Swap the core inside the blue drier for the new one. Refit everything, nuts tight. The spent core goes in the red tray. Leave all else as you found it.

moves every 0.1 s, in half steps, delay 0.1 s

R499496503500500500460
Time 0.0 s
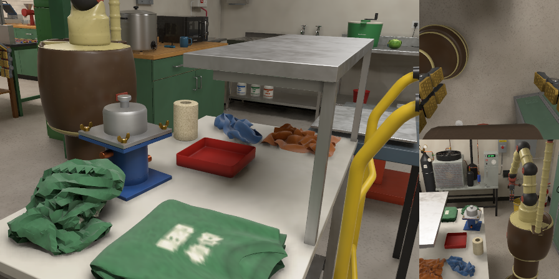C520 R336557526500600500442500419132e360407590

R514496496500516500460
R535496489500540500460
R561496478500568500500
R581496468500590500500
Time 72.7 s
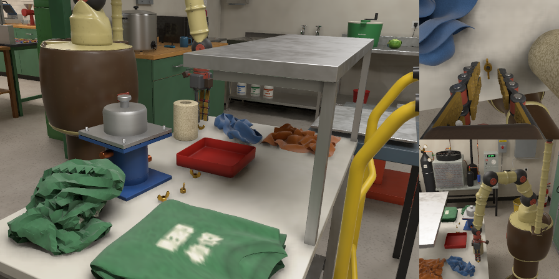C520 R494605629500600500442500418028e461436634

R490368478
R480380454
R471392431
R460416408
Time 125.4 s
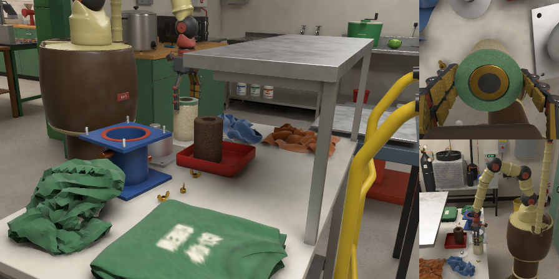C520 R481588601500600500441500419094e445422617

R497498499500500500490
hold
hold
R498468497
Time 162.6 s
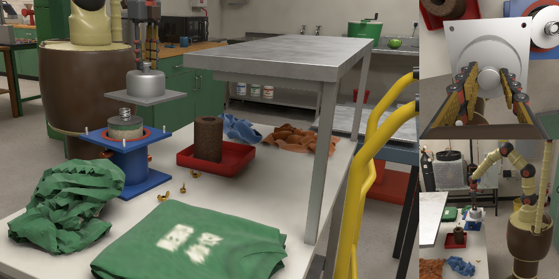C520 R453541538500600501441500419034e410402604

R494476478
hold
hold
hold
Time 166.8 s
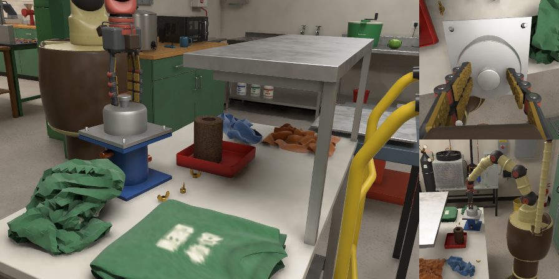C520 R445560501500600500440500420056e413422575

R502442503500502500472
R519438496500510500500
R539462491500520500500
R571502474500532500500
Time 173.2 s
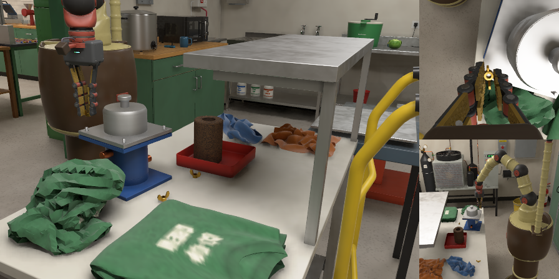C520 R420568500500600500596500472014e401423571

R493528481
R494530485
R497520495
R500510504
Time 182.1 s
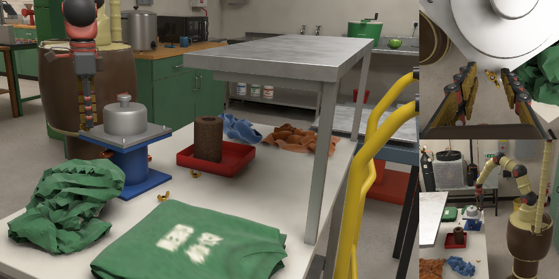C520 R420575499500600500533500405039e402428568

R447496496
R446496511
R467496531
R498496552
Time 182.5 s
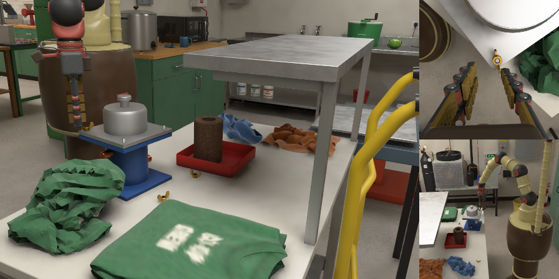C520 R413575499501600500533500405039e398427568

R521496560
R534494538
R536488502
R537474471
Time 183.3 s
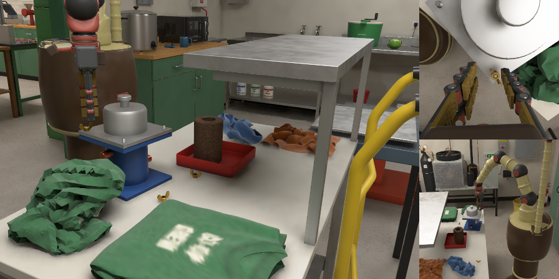C520 R421572500500600501533501405039e402425570

R459506494
R457496507
R475496512
R509496499
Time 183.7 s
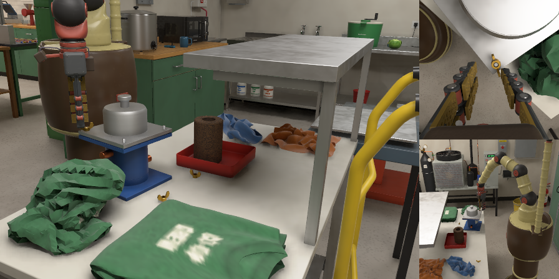C520 R414575499501600500533500405039e399427568

R539498484501500502487
R536508483
R516518495
R499512503
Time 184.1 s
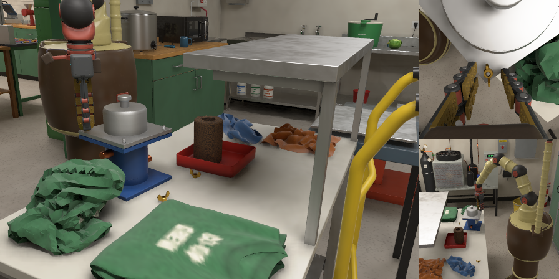C520 R420576496500600501533501405039e402429566

R496500505497500499500
hold
R500496504499500498468
R501498502500500500500
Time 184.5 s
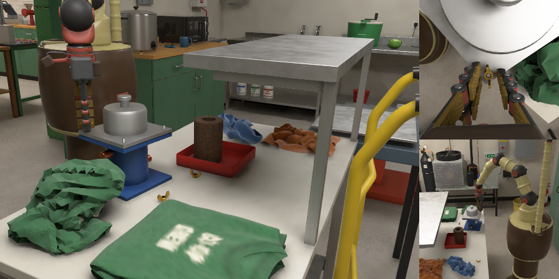C520 R419578497500600500533500405025e402430565

hold
hold
hold
hold
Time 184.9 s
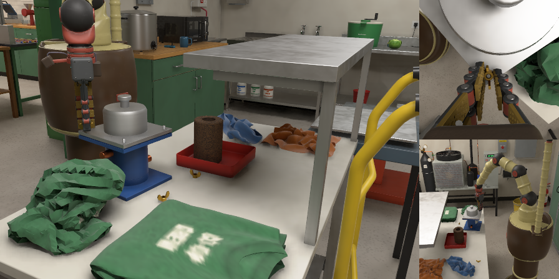C520 R419578497500600500533500405014e402430565

R499496503500508500500
R498496501500546500500
R498496501500586500500
R498496501498608501500
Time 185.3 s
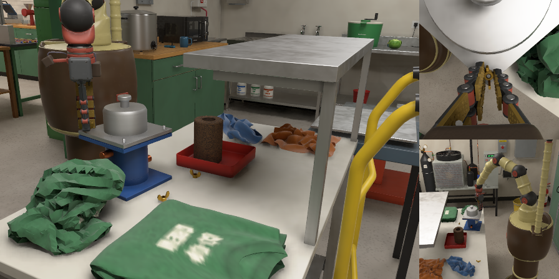C520 R419578497500600500520501402014e402430565

R499496503498614501500
R499496503498614501500
R499496503500614500500
R499496503500614500500
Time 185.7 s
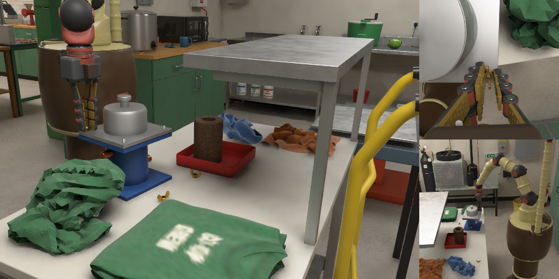C520 R419578497500600500436500423013e402430565

R499496503498614501500
R499496503498612501500
R499496503498612501500
R499496503500614500500
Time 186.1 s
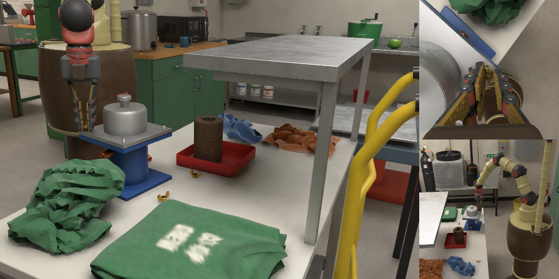C520 R419578497500600500400500494013e402430565

R501496502500614500500
R501496502498614501500
R501496502498606501500
R501496502500568500500
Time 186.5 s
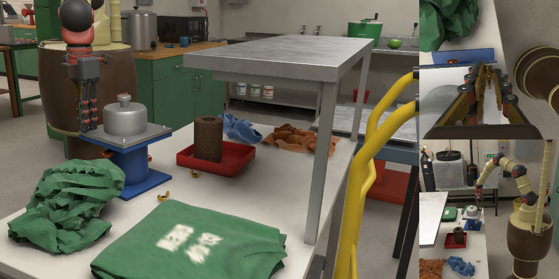C520 R419578497500600500427500568013e402430565

R501496502500528500500
hold
hold
R501496502500498500515
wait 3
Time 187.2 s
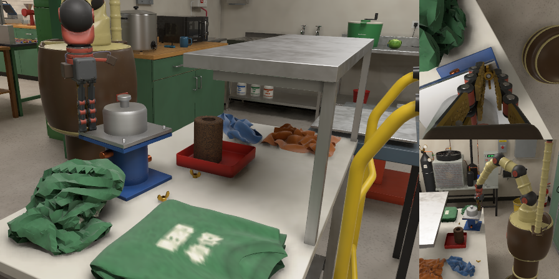C520 R419578497500600501443499582013e402430565

hold
hold
hold
hold
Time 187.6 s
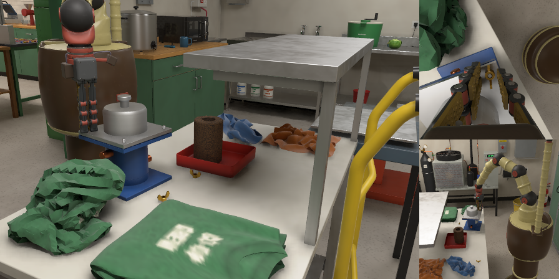C520 R419578497500600501443499582026e402430565

R498490504
R499466503499498498500
R502434503499492498500
R512402505498474501500
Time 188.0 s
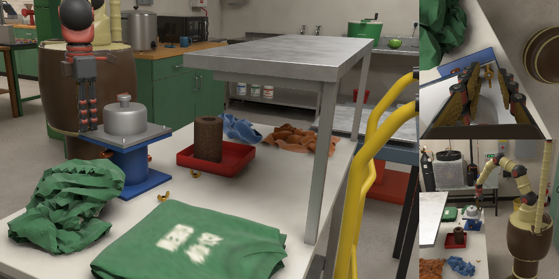C520 R419576497500600500442500582029e401429566

R526384508500456500500
R554386512501446502500
R581400515501442502500
R606432519503442501500
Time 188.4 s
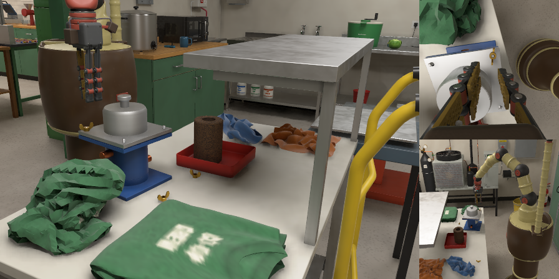C520 R424554498500600499423501564029e402417576

R621462519502442499500
R627496523502442499500
R627518523502442499500
R621540524502442499500
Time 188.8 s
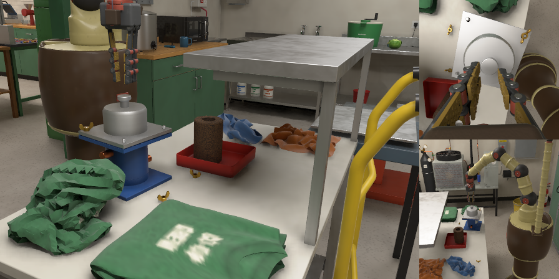C520 R445545501500600500405500532029e412416580

R614556521499442498500
R605574521499442498500
R596586520499442498500
R583598518501442497500
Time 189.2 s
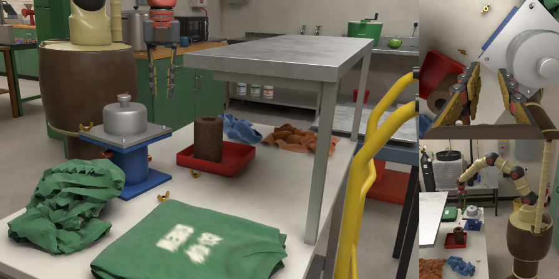C520 R470555505499600500400499491029e426425577

R572608516501442497500
R558616512499444498500
R547620512499444498500
R531618510498446497500
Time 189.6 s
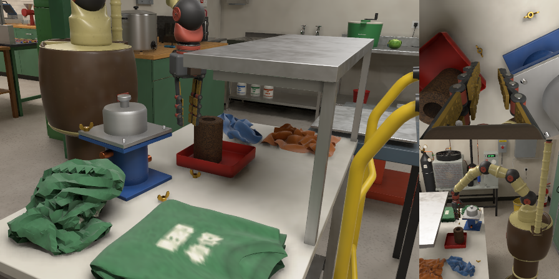C520 R488579508499600501415499447029e439442572

R518608508498452497500
R508584505499462498500
R504556502499474498500
R499526503499486498500
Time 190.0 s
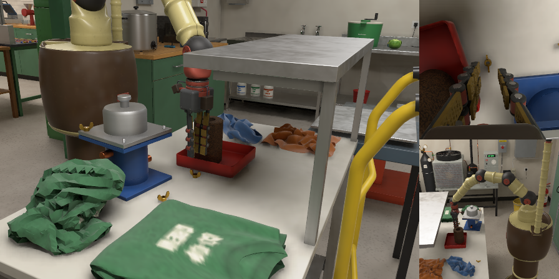C520 R493599509499600500436500423029e445458568

R498508504
hold
hold
hold
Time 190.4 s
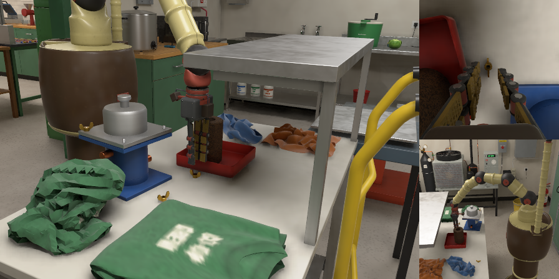C520 R493605509500600500443500418029e446461567

R499522503
R500546504
R497558506
R499544503
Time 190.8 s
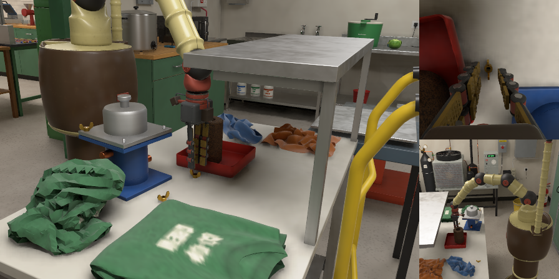C520 R493608510500600500443500418029e446465566

R499524503
R499506503
hold
R498494504499500498472
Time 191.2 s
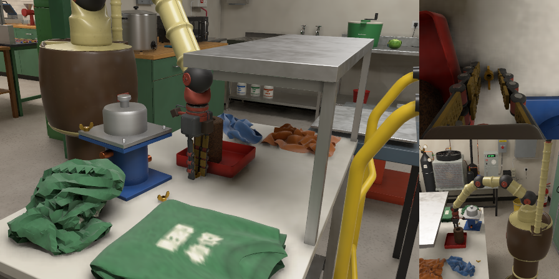C520 R493617510500600500443500418029e447470566

R498496501
R498498501
hold
hold
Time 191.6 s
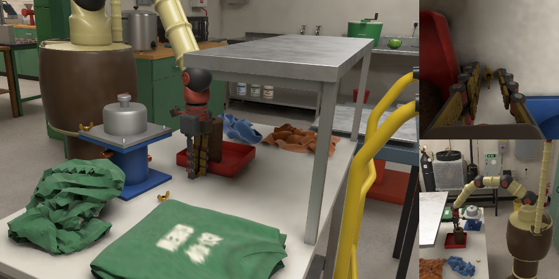C520 R493617510500600500443500418028e447470565

hold
R499496503
hold
hold
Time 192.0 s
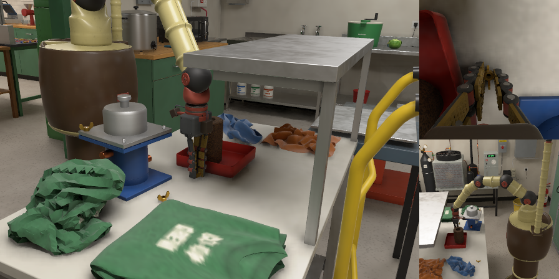C520 R493617510500600500443500418014e447470565

hold
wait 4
R499494503
hold
hold
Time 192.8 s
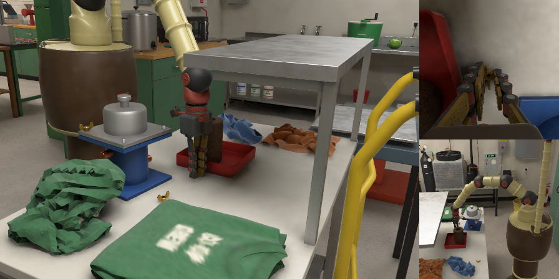C520 R493617510500600500443500418014e447470566

hold
R499470503500488500500
R499440503500472500500
R498406501500442500500
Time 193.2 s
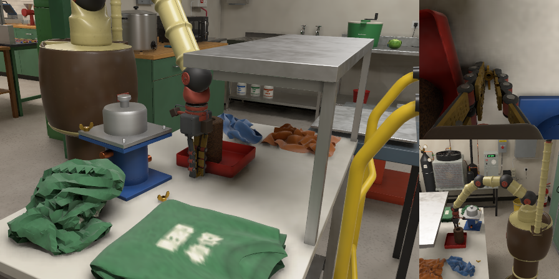C520 R493616510500600500445500416014e447468566

R493388504501418502500
R488376503501402502500
R478376502501398502500
R458386499501396502500
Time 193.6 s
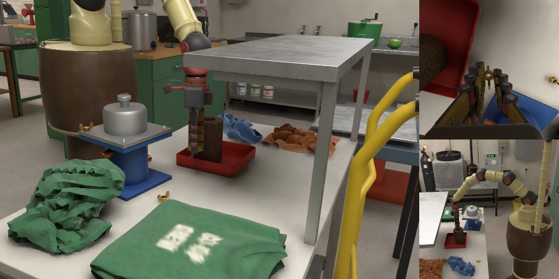C520 R492594510501600499495499400014e443452570

R440398496503400501500
R429420498503410501500
R429440498501424502500
R442462500501444502500
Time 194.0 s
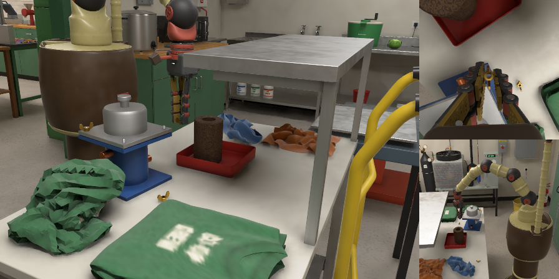C520 R483575509501600500555499416014e433435574

R460474498501462502500
R479486501501480502500
hold
hold
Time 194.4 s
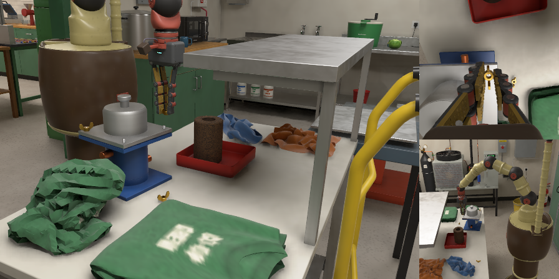C520 R473568508501600500581500442014e428430575

hold
R492510491
R489524481
R491528484
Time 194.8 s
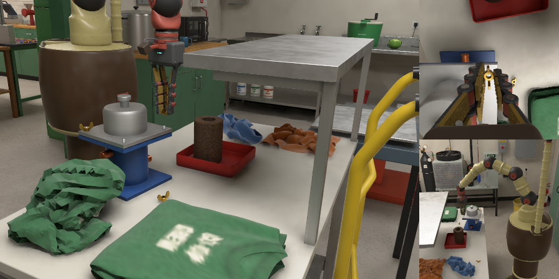C520 R472569507500600500582500443014e428431574

R497520495
R499512503
R499508505
R499504503
